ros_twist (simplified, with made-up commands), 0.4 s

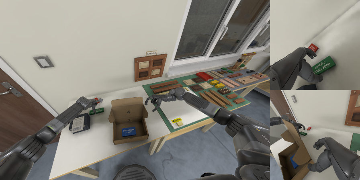R 461 -185 171, -37 65 -67, 88 48 -1, 61, tips 15 9 124, 24 85 125, 6 85 125, -10 40 66, -21 39 60. L 603 260 55, 0 0 -100, -99 -16 0, 71, tips 15 -4 124, 24 -89 125, 6 -89 125, -10 -40 66, -22 -40 59. Base. Camera 75 -13 708, 73 -11 -67, -15 -99 0

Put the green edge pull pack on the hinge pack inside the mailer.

right_twist: {linear: {x: 0.000, y: 0.000, z: 0.000}, angular: {x: 0.00, y: 0.00, z: 0.00}}
right_gripper: {position: 0.061}
right_thumb: {thumb_x: 0.000, thumb_y: 0.000, thumb_z: 0.000}
right_index: {index_x: 0.000, index_y: 0.000, index_z: 0.000}
right_middle: {middle_x: 0.000, middle_y: 0.000, middle_z: 0.000}
right_ring: {ring_x: 0.000, ring_y: 0.000, ring_z: 0.000}
right_little: {little_x: 0.000, little_y: 0.000, little_z: 0.000}
left_twist: {linear: {x: -0.003, y: -0.004, z: -0.076}, angular: {x: 0.00, y: 0.00, z: 0.00}}
left_gripper: {position: 0.060}
left_thumb: {thumb_x: 0.000, thumb_y: -0.013, thumb_z: 0.000}
left_index: {index_x: 0.000, index_y: 0.013, index_z: 0.000}
left_middle: {middle_x: 0.000, middle_y: 0.013, middle_z: 0.000}
left_ring: {ring_x: 0.000, ring_y: 0.000, ring_z: 0.000}
left_little: {little_x: 0.000, little_y: 0.000, little_z: 0.000}
cmd_vel: {linear: {x: 0.000, y: 0.000}, angular: {z: 0.000}}
